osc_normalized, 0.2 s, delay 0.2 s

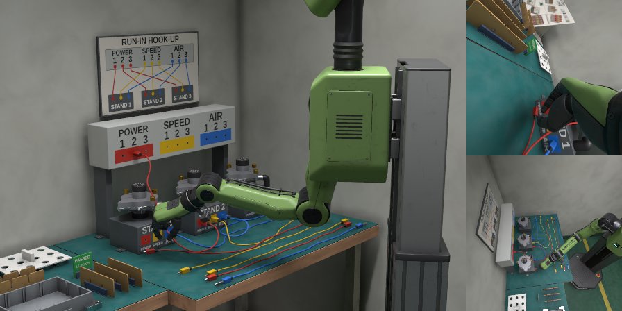R 550 -331 62, 21 -45 -87, 97 19 14, 3, tips 15 34 124, 16 60 126, 7 43 75, -10 40 66. Base. Camera 72 1637 733, 14 -97 -21, -99 -14 -1

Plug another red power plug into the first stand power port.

[0.026, -0.134, -0.109, -0.118, 0.025, 0.057, 0.94, 0.000, 0.000, 0.000, 0.000, 0.000, 0.000, 0.000, 0.000, 0.000, 0.000, 0.000, 0.000, 0.000, 0.000, 0.000]
